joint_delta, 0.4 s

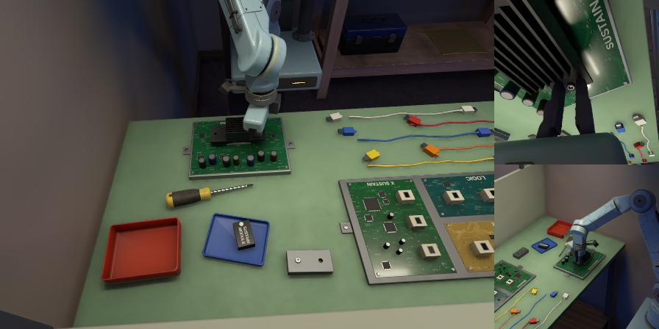R joints 35 36 44 108 -47 58 -63, 539 -34 52, 0 0 -100, -95 31 0, 15. Torso joints 464. Camera 1055 -79 570, -61 1 -79, 5 100 -3

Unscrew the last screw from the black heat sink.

R422473396490584475952500
